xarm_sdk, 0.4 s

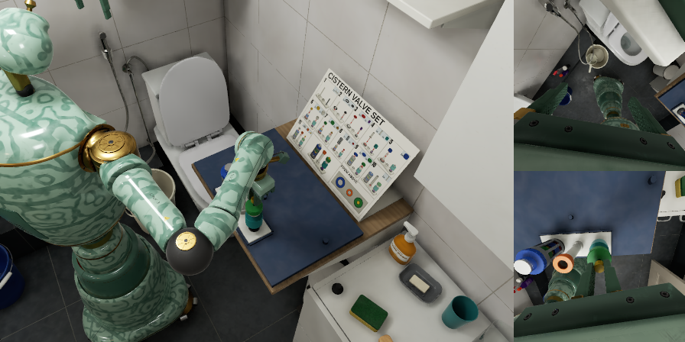R 221 -513 186, 0 0 -100, -34 -94 0, 17. L 478 246 391, 0 0 -100, 0 -100 0, 110. Base. Camera -319 -826 1115, 53 30 -79, 50 -87 1
right.set_servo_cartesian([221.4, -513.4, 186.3, 179.9, -0.3, -19.7])
right.set_gripper_position(132)
left.set_servo_cartesian([478.1, 245.7, 391.1, 179.9, -0.1, 0.0])
left.set_gripper_position(850)
base.move(0.0, 0.0, 0.0)

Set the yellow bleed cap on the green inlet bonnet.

right.set_servo_cartesian([221.2, -512.9, 181.2, 179.9, -0.3, -19.7])
right.set_gripper_position(87)
left.set_servo_cartesian([477.8, 246.0, 391.0, 179.9, -0.2, 0.0])
